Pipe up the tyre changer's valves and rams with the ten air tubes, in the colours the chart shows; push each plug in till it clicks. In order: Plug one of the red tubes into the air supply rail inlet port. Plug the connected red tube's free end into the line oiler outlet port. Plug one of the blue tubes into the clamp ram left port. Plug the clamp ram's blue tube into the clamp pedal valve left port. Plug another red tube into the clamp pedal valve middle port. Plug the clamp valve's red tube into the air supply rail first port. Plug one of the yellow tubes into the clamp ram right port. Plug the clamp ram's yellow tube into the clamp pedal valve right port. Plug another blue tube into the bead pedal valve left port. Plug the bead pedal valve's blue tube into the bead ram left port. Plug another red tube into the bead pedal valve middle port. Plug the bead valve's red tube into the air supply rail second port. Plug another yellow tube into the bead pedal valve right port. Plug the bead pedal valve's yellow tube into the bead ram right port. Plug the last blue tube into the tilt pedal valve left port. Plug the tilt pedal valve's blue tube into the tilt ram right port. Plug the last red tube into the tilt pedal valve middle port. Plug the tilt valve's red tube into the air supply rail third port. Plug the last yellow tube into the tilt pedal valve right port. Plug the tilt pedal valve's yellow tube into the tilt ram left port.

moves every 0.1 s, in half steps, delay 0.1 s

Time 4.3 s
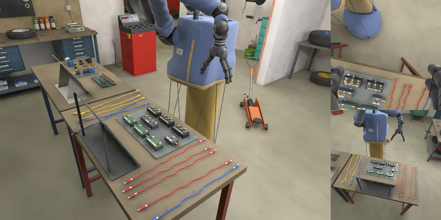C531 R574627558501600501573500431152t500408677i515590678m485590678e482502609

R500498502
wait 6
R502498501
hold
Rt500501500i500499500m500499500
R508484508t500509500i500491500m500491500
R521462517t500512500i500488500m500488500e502492508
R528446522t500511500i500489500m500489500e504490509
R531444523t500509499i500490499m500490499e503494505
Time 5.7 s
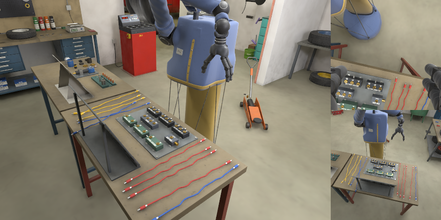C531 R576623559501600501573500431143t500416677i515582679m485582679e482501610

R523458517t500507499i500489499m500489499e500502498
R510482508t500506500i500489500m500489500
Rt500506500i500488500m500488500
Rt500507500i500488500m500488500
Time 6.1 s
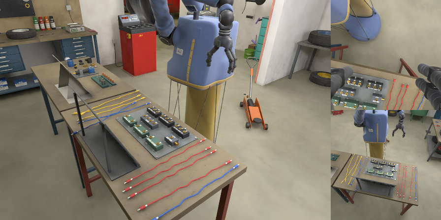C531 R580615563501600500572500431120t500426676i515569678m485569678e483500611

Rt500508500i500488500m500488500
Rt500508500i500488500m500488500
R503498503t500509500i500488500m500488500
R503496505t500509500i500488495m500488495
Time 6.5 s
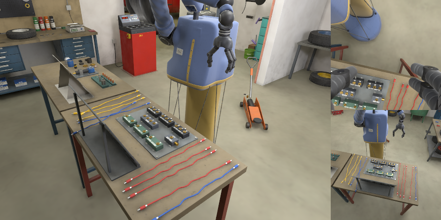C531 R580615562501600501573500431098t500434677i515555678m485555678e483500611

Rt500509500i500488490m500488490
Rt500509500i500487483m500487483
Rt500509500i500489486m500489486
Rt500511493i500490491m500490491
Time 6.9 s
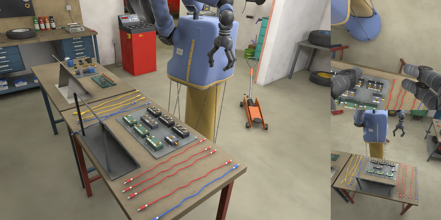C531 R580615563500600501573500431071t500445677i515539669m485539669e483500611

Rt500512489i500490497m500490497
Rt500512485i500488500m500488500
Rt500513487i500488500m500488500
Rt500510492i500495500m500495500
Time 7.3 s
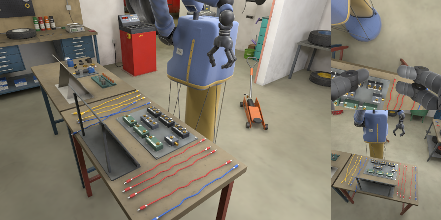C531 R580615563501600501573500431044t500460667i515526660m485526660e483500611

Rt500508497i500496500m500496500
Rt500505499i500498500m500498500 B501504499
Rt500505500 B501510498
Rt500508500 B502517497
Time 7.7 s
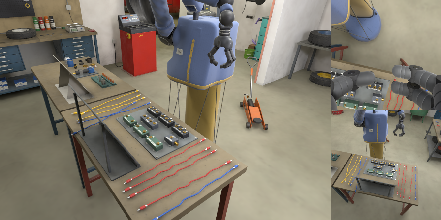C531 R580615563501600501572500431026t500471659i515519660m485519660e483500610

B503524497
Rt500506500 B504531496
Rt500501499i500498499m500498499 B505537494
Rt500505497i500495498m500495498 B506542493
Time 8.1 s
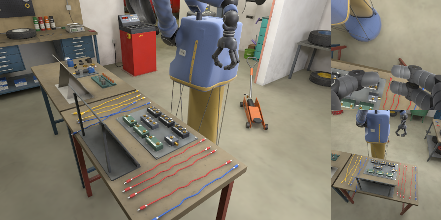C531 R585615555501600501572500430017t500478659i515518660m485518660e489500604

Rt500501499i500498499m500498499 B507547492
Rt500501501i500501501m500501501 B508553492
Ri500503501m500503501 B508557491
B508560490
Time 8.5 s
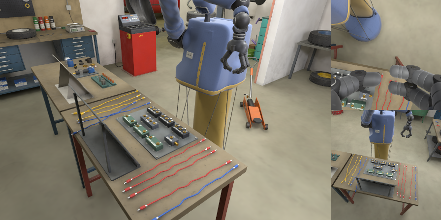C531 R594615538501600500570500429012t500481657i515516659m485516659e499500589

B509564490
B510567490
B510568489
B510569489
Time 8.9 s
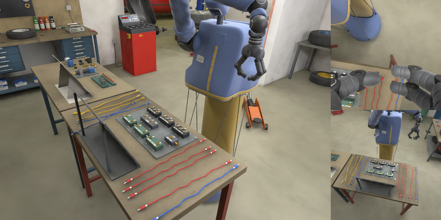C531 R608615516501600500568500427015t500480659i515518660m485518660e514500569

B510570489
B510570489
B509568489
B509566489
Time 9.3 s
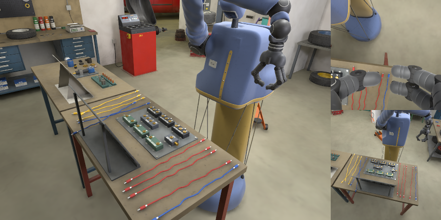C531 R621615490501600501565500424015t500480659i515518660m485518660e529500547

B509564490
B509562490
B509558491
B508553492
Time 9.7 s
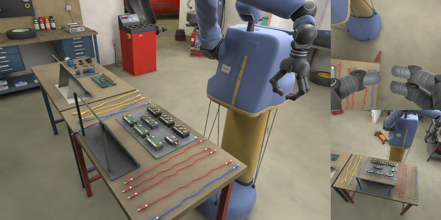C531 R632615466501600501563500422015t500480659i515518660m485518660e542500526

B507549492
B506544493
B505538494
B504532495
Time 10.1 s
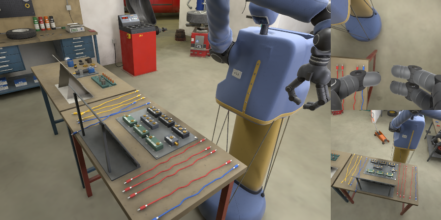C531 R641615447501600501561500421015t500480659i515518660m485518660e552500510

B503526496
B503519497
B502512498
hold
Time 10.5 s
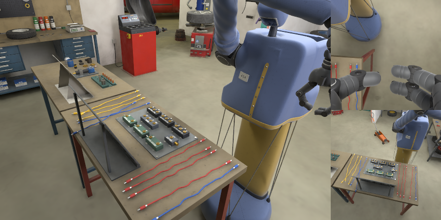C531 R645615437500600501560500420015t500480659i515518660m485518660e557500501

hold
hold
hold
hold
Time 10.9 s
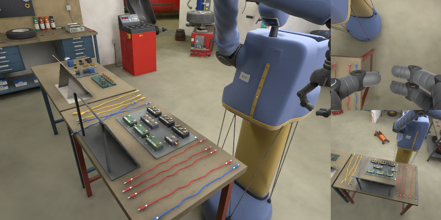C531 R645615437501600501560500420015t500480659i515518660m485518660e557500500

R464510495
R419522491
R388530489e424516525
R377532487e425514531
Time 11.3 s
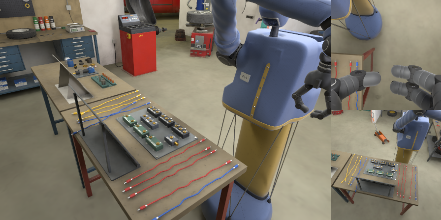C531 R637618435501600501560500420015t500480659i515518660m485518660e551502501

R375532488e425516531
R377532487e427518531
R377534485e434520531
R377534485e437520530
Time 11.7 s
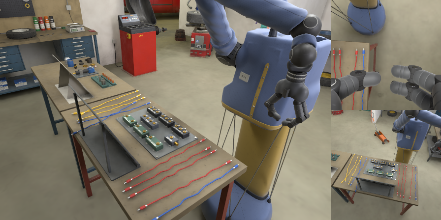C531 R610625432502600501560500420015t500480659i515518660m485518660e535505508

R375534486e441522529
R374534484e445522528
R376534483499502502500e449524527
R378534483e452524524
